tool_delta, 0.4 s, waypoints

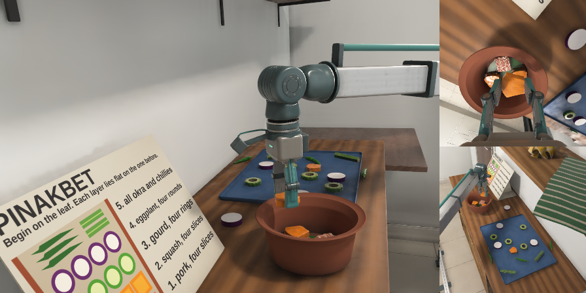R 111 314 732, 0 100 0, -25 0 97, 43. Base. Camera 447, -2 26 96, 100 8 0

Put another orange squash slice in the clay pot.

R506469500500500483498 B500500500
